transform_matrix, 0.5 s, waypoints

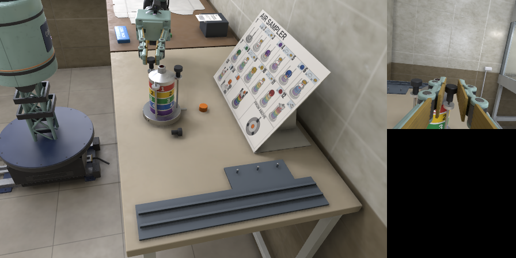R 526 -529 183, -17 -98 -6, -98 17 0, 24. Base. Camera 430 -1359 632, 22 72 -66, 97 -23 7
matrix: -0.012 -0.985 -0.173 0.526 -0.057 0.173 -0.983 -0.529 0.998 -0.002 -0.059 0.183; gripper: 0.024
base: 0.000 0.000 0.000

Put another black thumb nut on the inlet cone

matrix: -0.012 -0.985 -0.172 0.526 -0.059 0.172 -0.983 -0.530 0.998 -0.002 -0.060 0.178; gripper: 0.014
